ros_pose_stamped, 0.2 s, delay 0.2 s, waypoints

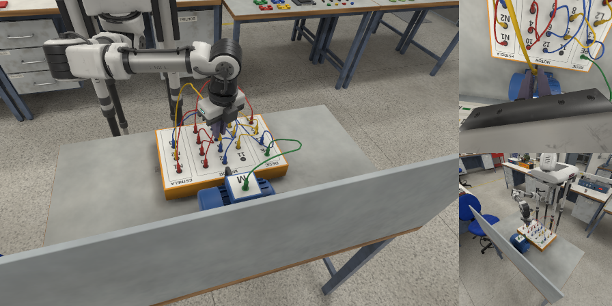R 695 205 238, -10 -2 -99, -37 93 2, 11. Base. Camera 1209 53 746, -63 23 -74, 29 96 5
pose: {position: {x: 0.6952, y: 0.2050, z: 0.2379}, orientation: {x: 0.188, y: -0.981, z: -0.001, w: 0.051}}
gripper: {position: 0.0107}
base: {forward: 0.0000, left: 0.0000, turn_left: 0.000}

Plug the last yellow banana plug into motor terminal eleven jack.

pose: {position: {x: 0.6695, y: 0.2950, z: 0.1965}, orientation: {x: 0.244, y: -0.954, z: 0.031, w: 0.170}}
gripper: {position: 0.0000}
base: {forward: -0.0002, left: -0.0001, turn_left: 0.000}
